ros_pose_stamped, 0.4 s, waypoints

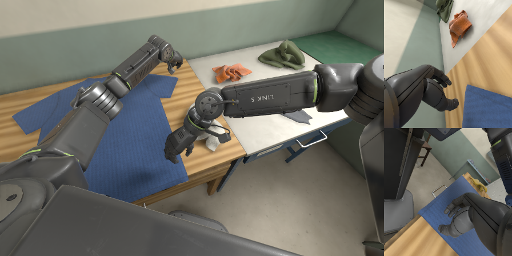R 306 98 209, 0 0 -100, -69 73 0, 26, tips 12 21 105, 18 59 106, 3 60 106, -10 60 102, -23 62 92. L 748 271 211, 28 37 -89, -84 54 -4, 35, tips 13 -16 104, 17 -62 105, 3 -65 105, -11 -63 102, -23 -69 92. Base. Head 14 54. Camera 125 19 639, 56 14 -82, 25 -97 0
right_pose: {position: {x: 0.3061, y: 0.0981, z: 0.2094}, orientation: {x: 0.369, y: -0.929, z: 0.001, w: 0.001}}
right_gripper: {position: 0.0264}
right_thumb: {thumb_x: 0.0125, thumb_y: 0.0206, thumb_z: 0.1048}
right_index: {index_x: 0.0176, index_y: 0.0593, index_z: 0.1056}
right_middle: {middle_x: 0.0032, middle_y: 0.0600, middle_z: 0.1055}
right_ring: {ring_x: -0.0104, ring_y: 0.0600, ring_z: 0.1023}
right_little: {little_x: -0.0229, little_y: 0.0623, little_z: 0.0919}
left_pose: {position: {x: 0.7477, y: 0.2715, z: 0.2109}, orientation: {x: -0.471, y: 0.849, z: 0.096, w: 0.218}}
left_gripper: {position: 0.0350}
left_thumb: {thumb_x: 0.0127, thumb_y: -0.0160, thumb_z: 0.1042}
left_index: {index_x: 0.0175, index_y: -0.0617, index_z: 0.1054}
left_middle: {middle_x: 0.0033, middle_y: -0.0654, middle_z: 0.1054}
left_ring: {ring_x: -0.0105, ring_y: -0.0634, ring_z: 0.1020}
left_little: {little_x: -0.0235, little_y: -0.0689, little_z: 0.0920}
base: {forward: 0.0000, left: 0.0000, turn_left: 0.000}
head: {pan: 0.251, tilt: 0.951}

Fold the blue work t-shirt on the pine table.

right_pose: {position: {x: 0.2858, y: 0.1090, z: 0.1863}, orientation: {x: 0.361, y: -0.933, z: 0.001, w: 0.001}}
right_gripper: {position: 0.0279}
right_thumb: {thumb_x: 0.0124, thumb_y: 0.0192, thumb_z: 0.1051}
right_index: {index_x: 0.0176, index_y: 0.0596, index_z: 0.1057}
right_middle: {middle_x: 0.0033, middle_y: 0.0593, middle_z: 0.1053}
right_ring: {ring_x: -0.0104, ring_y: 0.0605, ring_z: 0.1023}
right_little: {little_x: -0.0228, little_y: 0.0626, little_z: 0.0919}
left_pose: {position: {x: 0.7471, y: 0.2785, z: 0.1867}, orientation: {x: -0.462, y: 0.855, z: 0.082, w: 0.221}}
left_gripper: {position: 0.0274}
left_thumb: {thumb_x: 0.0127, thumb_y: -0.0215, thumb_z: 0.1038}
left_index: {index_x: 0.0175, index_y: -0.0567, index_z: 0.1049}
left_middle: {middle_x: 0.0033, middle_y: -0.0590, middle_z: 0.1049}
left_ring: {ring_x: -0.0105, ring_y: -0.0599, ring_z: 0.1020}
left_little: {little_x: -0.0236, little_y: -0.0621, little_z: 0.0921}
